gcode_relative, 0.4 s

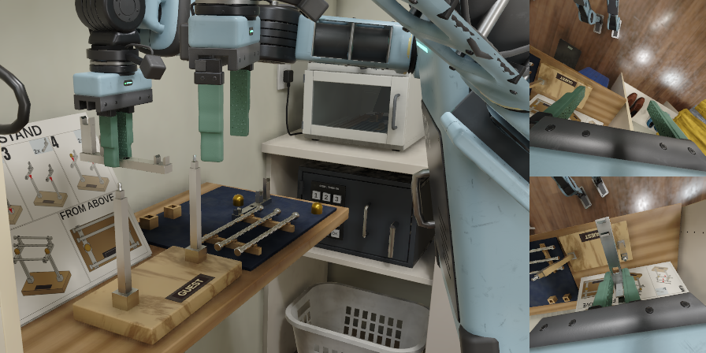R 526 22 255, 0 1 -100, 28 96 1, 17. L 321 206 334, 0 0 -100, 0 100 0, 110. Base. Camera 181 787 462, 16 -95 -28, -98 -17 2

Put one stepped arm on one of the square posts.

T1 G91 G1 X4.5 Y15.7 Z-12.7 A-0.4 B0.3 C0.0 S0.0
